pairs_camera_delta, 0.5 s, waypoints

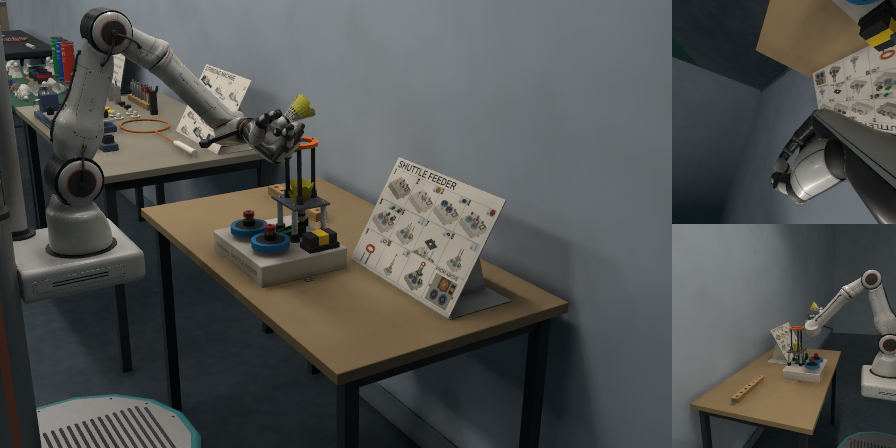R -125 -238 1981, 32 -38 -87, 65 76 -9, 8, tips 21 46 177, 22 89 178, 9 62 98, -14 58 87, -31 57 79. Base. Camera 875, 0 -94 -35

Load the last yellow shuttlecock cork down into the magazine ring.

position x=+3 y=-48 z=+59 rotation rx=+14.2 ry=+5.0 rz=-19.9 grip=-8 thumb thumb_x=+0 thumb_y=+5 thumb_z=-1 index index_x=+0 index_y=-4 index_z=-1 middle middle_x=+0 middle_y=+0 middle_z=+0 ring ring_x=+0 ring_y=+0 ring_z=+0 little little_x=+1 little_y=-1 little_z=+0 | base forward=+0 left=+0 turn_left=+0.0
